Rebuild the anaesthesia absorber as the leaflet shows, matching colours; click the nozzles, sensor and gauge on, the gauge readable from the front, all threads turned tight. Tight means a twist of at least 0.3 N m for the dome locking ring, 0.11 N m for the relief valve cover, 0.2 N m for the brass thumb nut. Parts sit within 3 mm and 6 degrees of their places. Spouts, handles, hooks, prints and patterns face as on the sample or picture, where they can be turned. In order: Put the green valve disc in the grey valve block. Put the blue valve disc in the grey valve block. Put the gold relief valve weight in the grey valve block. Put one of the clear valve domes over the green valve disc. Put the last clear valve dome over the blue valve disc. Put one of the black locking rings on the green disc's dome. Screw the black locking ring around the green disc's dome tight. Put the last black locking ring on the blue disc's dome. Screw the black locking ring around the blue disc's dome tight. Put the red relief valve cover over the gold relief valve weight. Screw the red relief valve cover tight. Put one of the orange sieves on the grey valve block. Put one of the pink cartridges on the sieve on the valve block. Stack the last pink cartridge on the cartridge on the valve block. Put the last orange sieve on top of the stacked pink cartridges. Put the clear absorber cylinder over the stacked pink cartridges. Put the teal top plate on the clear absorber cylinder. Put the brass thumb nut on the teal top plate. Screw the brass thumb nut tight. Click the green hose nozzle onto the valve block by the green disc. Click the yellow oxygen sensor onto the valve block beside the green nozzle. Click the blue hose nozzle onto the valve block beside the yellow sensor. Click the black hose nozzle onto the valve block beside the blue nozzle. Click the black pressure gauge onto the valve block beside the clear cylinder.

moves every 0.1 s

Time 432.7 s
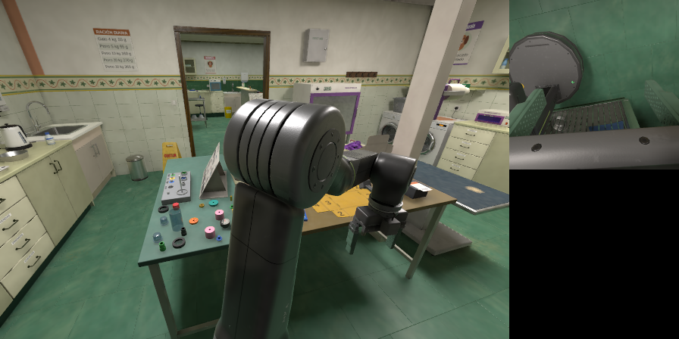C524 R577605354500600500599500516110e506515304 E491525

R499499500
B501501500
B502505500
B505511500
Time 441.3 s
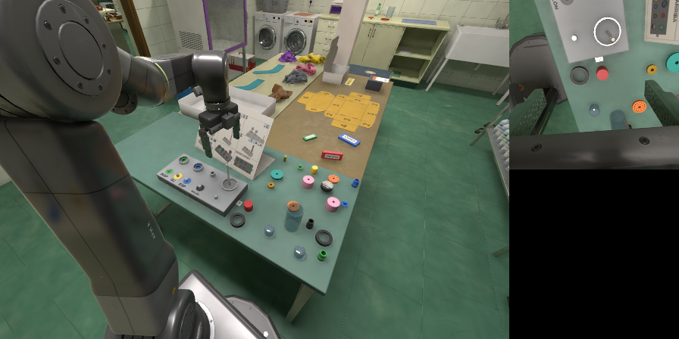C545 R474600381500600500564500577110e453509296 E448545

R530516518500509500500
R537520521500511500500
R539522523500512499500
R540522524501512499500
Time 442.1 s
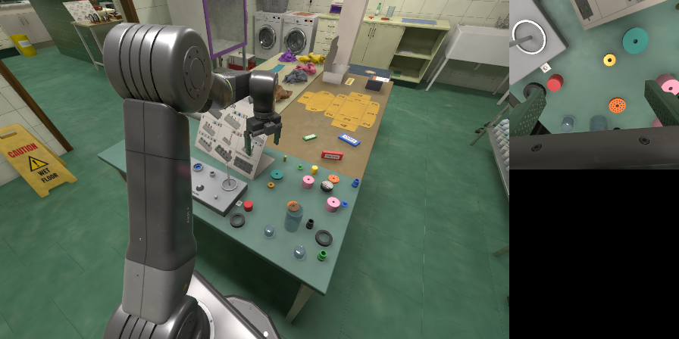C545 R508619400500600499587500549110e467522323 E448545

R540521523501512500500
R540522523500512500500
R540522523500512499500
R540523524501512499500
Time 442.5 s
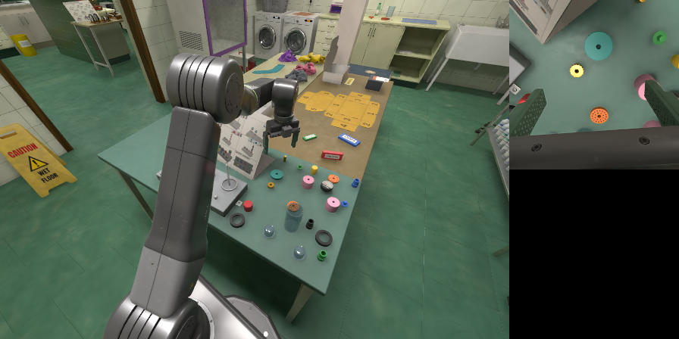C545 R525628411500600499594500533110e478534336 E448545

R539524523501513500500
R536529521500513500500
R532534519500512499500
R529537517501512499500
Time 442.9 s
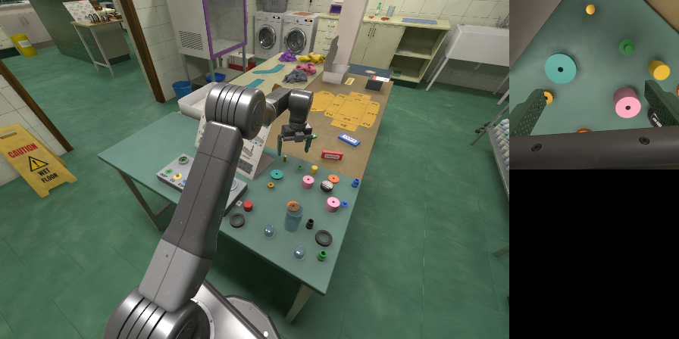C545 R540642420500600499599500515110e488550347 E448545

R527539516501512500500
R525538514500512500500
R522536513500510499460
R515527509501507499460
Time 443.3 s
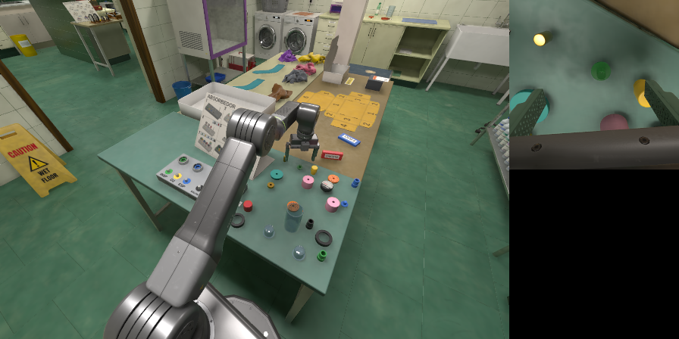C545 R551658426500600499600500499110e496569355 E448545

R508519504501504500460
R503509501
R501503500500501500460
R500499500500500499460
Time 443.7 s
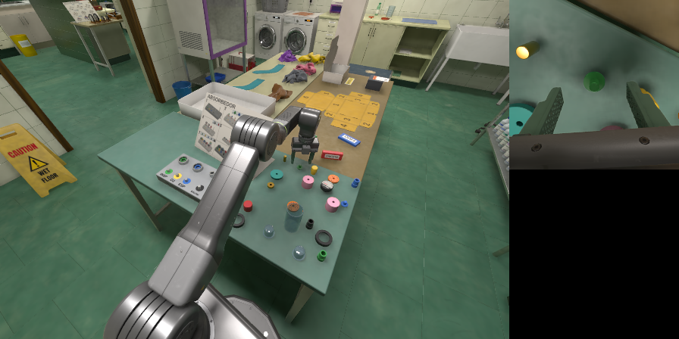C545 R552662427500600500600500496070e498574357 E448545

R499499499500500499460
R498499499500500500460
R499498500500500500460
R500499500500500500480
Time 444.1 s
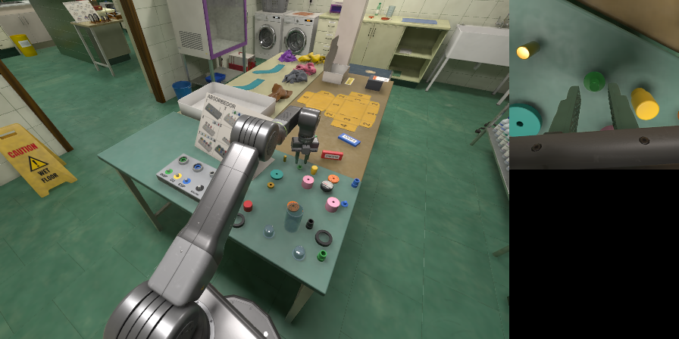C545 R552662427500600499600500496029e498574357 E448545

hold
hold
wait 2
R499499498
R498498498
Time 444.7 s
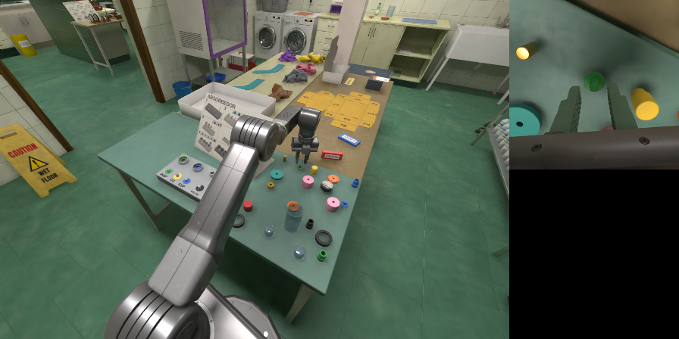C545 R552662427500600499600500496029e498574357 E448545

hold
hold
hold
R500505499
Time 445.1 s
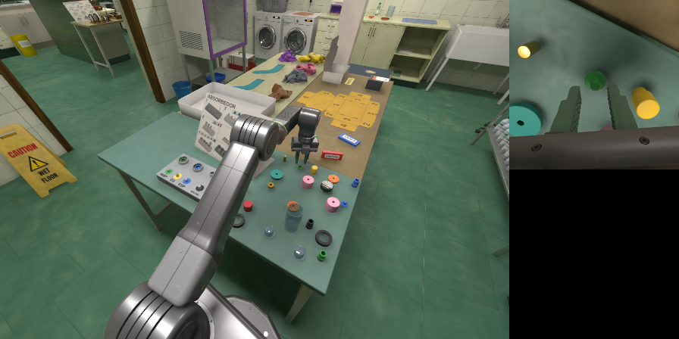C545 R552661427500600500600500496029e498574357 E448545

R500511498501500500500
R500515498
R499513499
R499508500
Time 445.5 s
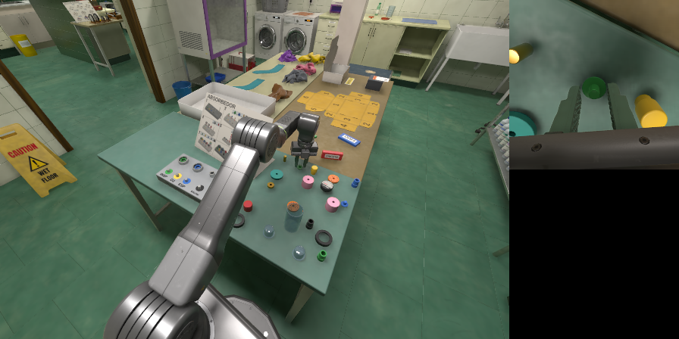C545 R552667427500600500600500496029e498576357 E448545

hold
hold
R499499498500500500479
hold
hold
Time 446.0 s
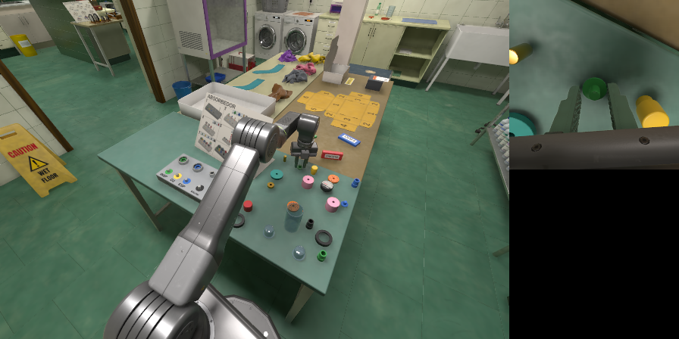C545 R552668426500600500600500496029e498576358 E448545

hold
hold
hold
R499499500500500500496
hold
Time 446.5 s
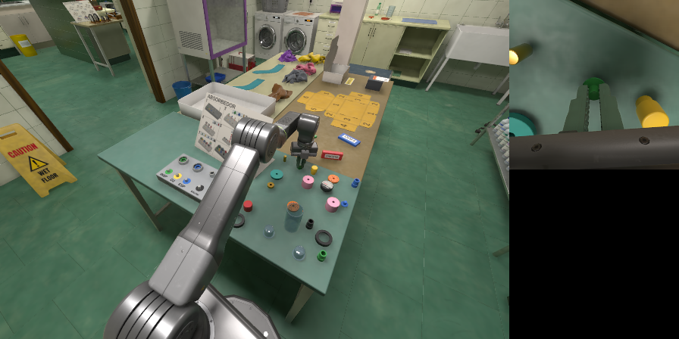C545 R552668427500600500600500496011e498576358 E448545

R499500499500500500504
hold
hold
R500499499
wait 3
R498491498
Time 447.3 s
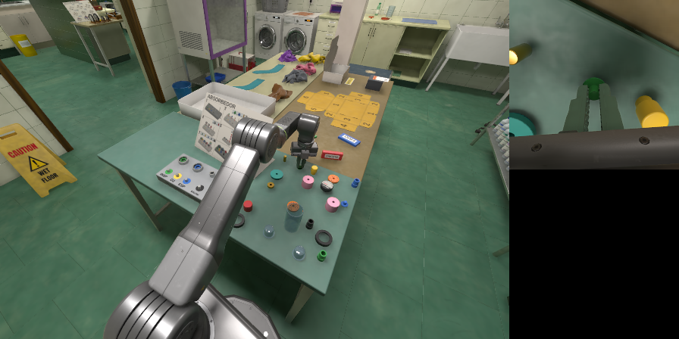C545 R552668426500600500600500496011e498577358 E448545

R495482495
R487473487
R479469479
R471468472
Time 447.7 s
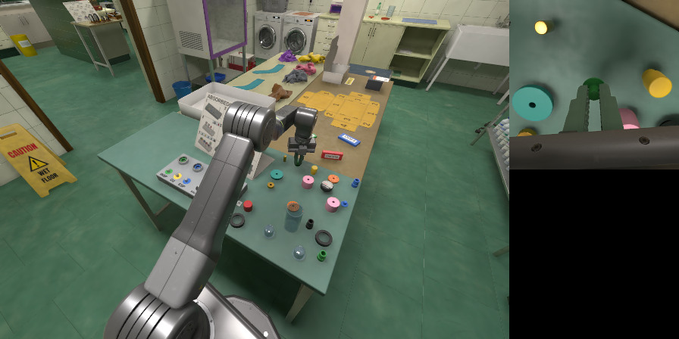C545 R546656420500600501600500496011e495563353 E448545

R465471469
R460475470
R457479473
R453486476
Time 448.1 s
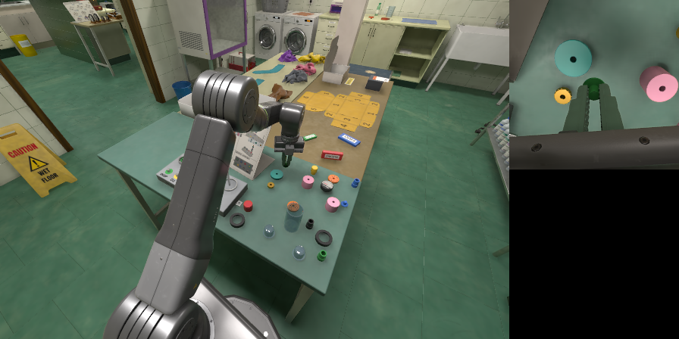C545 R529646408500600501600500496011e484543343 E448545

R449492480
R447497486
R446500492
R445501498500499500500
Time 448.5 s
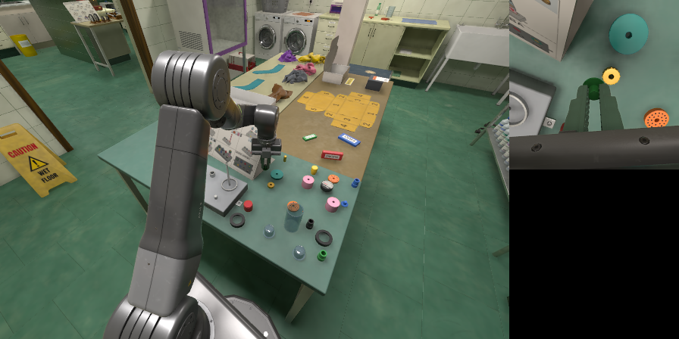C545 R506646403500600500600500496011e472533337 E448545

R445500502
R446500507
R446501511
R447500515
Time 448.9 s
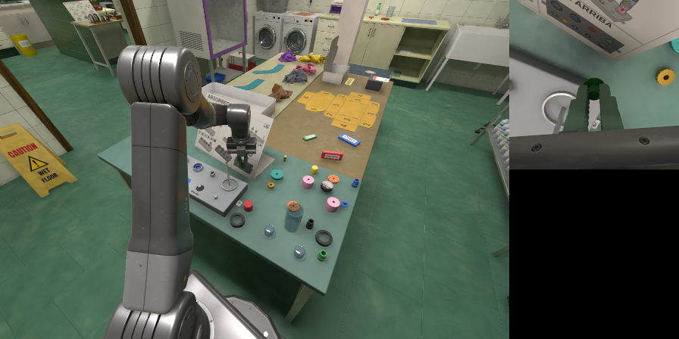C545 R483646407501600500600499497011e461531337 E448545

R448500517
R449500518
R449501519
R449500520
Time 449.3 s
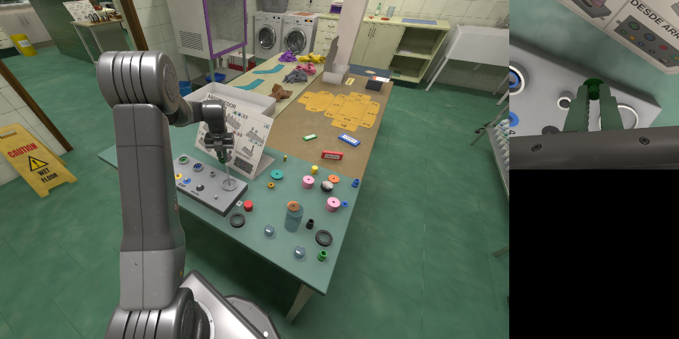C545 R464647415501600500600499497011e450534340 E448545

R449500519
R449500519
R449500518
R448501516
